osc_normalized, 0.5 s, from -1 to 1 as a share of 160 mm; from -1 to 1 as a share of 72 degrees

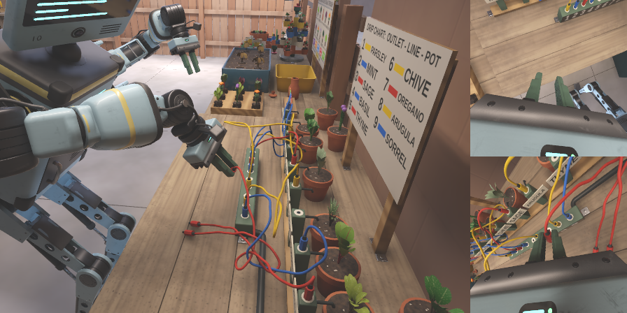R 613 -182 966, 58 20 -79, -25 -88 -41, 14. L 404 338 1065, 38 -25 -89, -55 -83 -1, 27. Base. Camera 690 -810 1370, -9 86 -50, 99 11 2

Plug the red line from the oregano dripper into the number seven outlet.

[-0.075, 0.280, -0.159, -0.304, -0.274, 0.116, 1.00, 0.000, 0.000, 0.000, 0.000, 0.000, 0.000, 0.51, 0.000, 0.000, 0.000]
